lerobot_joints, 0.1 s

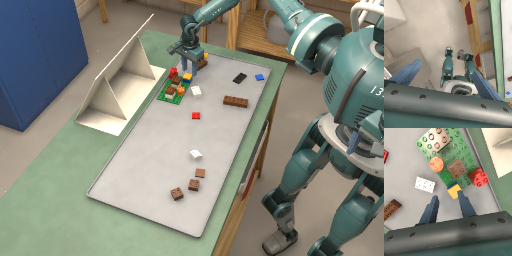R joints 51 109 -84 93 -78 58 -33, 225 -634 82, 1 0 -100, 24 -97 0, 41. L joints -19 133 56 121 -41 90 -120, 296 192 404, 0 0 -100, 0 -100 0, 110. Torso joints 452. Base. Camera 908 391 1089, -38 -56 -74, -83 56 0
{"right_j1.pos": 51.3, "right_j2.pos": 109.4, "right_j3.pos": -84.2, "right_j4.pos": 92.7, "right_j5.pos": -77.7, "right_j6.pos": 58.4, "right_j7.pos": -33.3, "right_grip.pos": 37, "left_j1.pos": -19.0, "left_j2.pos": 133.0, "left_j3.pos": 56.4, "left_j4.pos": 121.0, "left_j5.pos": -40.9, "left_j6.pos": 90.4, "left_j7.pos": -120.2, "left_grip.pos": 100, "t1.pos": 452.1, "forward.pos": 0.0, "left.pos": 0.0, "turn_left.pos": 0.0}

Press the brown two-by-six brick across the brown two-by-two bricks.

{"right_j1.pos": 49.9, "right_j2.pos": 112.7, "right_j3.pos": -85.0, "right_j4.pos": 100.6, "right_j5.pos": -79.1, "right_j6.pos": 55.6, "right_j7.pos": -19.3, "right_grip.pos": 37, "left_j1.pos": -19.0, "left_j2.pos": 133.0, "left_j3.pos": 56.5, "left_j4.pos": 120.9, "left_j5.pos": -40.8, "left_j6.pos": 90.5, "left_j7.pos": -120.2, "left_grip.pos": 100, "t1.pos": 451.2, "forward.pos": -0.1, "left.pos": 0.2, "turn_left.pos": 0.0}
